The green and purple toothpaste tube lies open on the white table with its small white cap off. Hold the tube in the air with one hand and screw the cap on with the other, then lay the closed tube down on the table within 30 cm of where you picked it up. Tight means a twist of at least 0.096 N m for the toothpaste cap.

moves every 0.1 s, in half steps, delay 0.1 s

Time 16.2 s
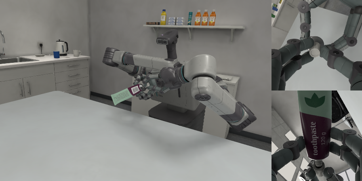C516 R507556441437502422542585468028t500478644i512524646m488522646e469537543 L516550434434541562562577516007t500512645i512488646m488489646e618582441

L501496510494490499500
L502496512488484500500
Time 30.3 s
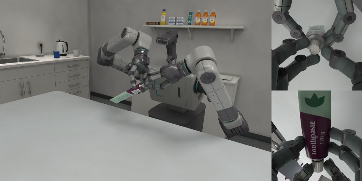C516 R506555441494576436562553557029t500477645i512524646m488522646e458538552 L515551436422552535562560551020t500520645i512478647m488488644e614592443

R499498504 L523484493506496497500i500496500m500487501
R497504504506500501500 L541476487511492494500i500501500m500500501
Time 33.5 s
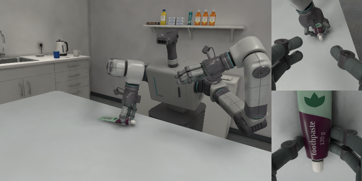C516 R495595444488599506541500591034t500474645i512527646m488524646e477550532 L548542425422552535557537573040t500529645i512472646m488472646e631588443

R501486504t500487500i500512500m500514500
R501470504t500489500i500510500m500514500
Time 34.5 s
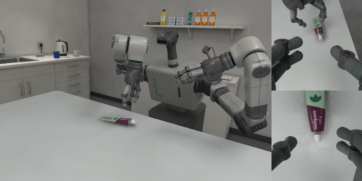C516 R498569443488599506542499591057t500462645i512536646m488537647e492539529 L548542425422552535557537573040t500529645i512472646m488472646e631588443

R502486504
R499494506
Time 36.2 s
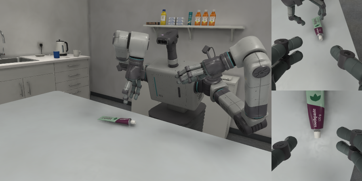C516 R498568443488599506542499591057t500462645i512536646m488537647e494539529 L548542425422552535557537573040t500529645i512472646m488472646e631588443

done
